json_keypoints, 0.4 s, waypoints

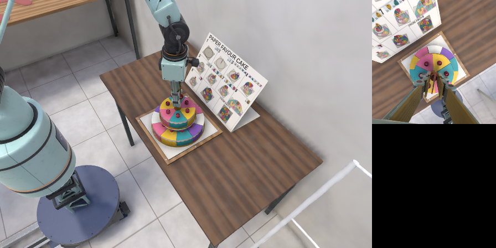R 629 -189 193, 0 0 -100, -67 -75 0, 22. Base. Camera 265 -797 971, 33 49 -80, 83 -56 0
{"arm": {"points": [628.8, -188.7, 312.8, 642.8, -173.3, 192.8, 615.1, -204.4, 192.8]}, "base": [0.0, 0.0, 0.000]}

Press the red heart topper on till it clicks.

{"arm": {"points": [628.7, -188.6, 312.8, 641.5, -174.9, 192.8, 616.4, -202.9, 192.8]}, "base": [-0.2, 0.0, 0.000]}
